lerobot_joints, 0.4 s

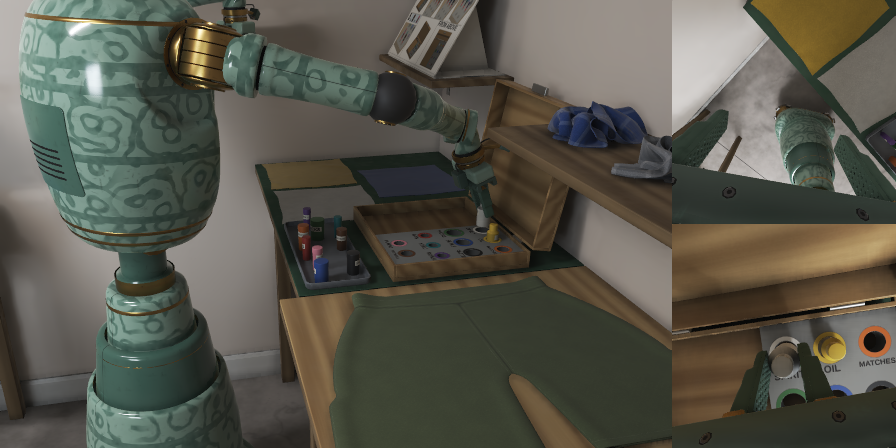R joints 76 47 -93 59 89 -64 67, 605 -457 88, 31 -17 -94, -49 -87 0, 29. L joints 100 48 -82 95 140 -127 92, 492 269 339, 0 0 -100, 0 -100 0, 110. Torso joints 383. Base. Camera -628 -1202 630, 66 65 -38, 70 -71 -1
{"right_j1.pos": 76.5, "right_j2.pos": 47.2, "right_j3.pos": -93.5, "right_j4.pos": 58.8, "right_j5.pos": 88.6, "right_j6.pos": -63.8, "right_j7.pos": 67.3, "right_grip.pos": 26, "left_j1.pos": 100.3, "left_j2.pos": 48.4, "left_j3.pos": -82.2, "left_j4.pos": 94.8, "left_j5.pos": 139.5, "left_j6.pos": -126.7, "left_j7.pos": 92.1, "left_grip.pos": 100, "t1.pos": 383.1, "forward.pos": 0.0, "left.pos": 0.0, "turn_left.pos": 0.0}

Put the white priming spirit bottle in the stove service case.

{"right_j1.pos": 76.1, "right_j2.pos": 46.8, "right_j3.pos": -93.4, "right_j4.pos": 58.3, "right_j5.pos": 88.2, "right_j6.pos": -63.2, "right_j7.pos": 67.2, "right_grip.pos": 24, "left_j1.pos": 100.3, "left_j2.pos": 48.4, "left_j3.pos": -82.2, "left_j4.pos": 94.8, "left_j5.pos": 139.5, "left_j6.pos": -126.7, "left_j7.pos": 92.0, "left_grip.pos": 100, "t1.pos": 383.1, "forward.pos": 0.0, "left.pos": 0.1, "turn_left.pos": 0.0}
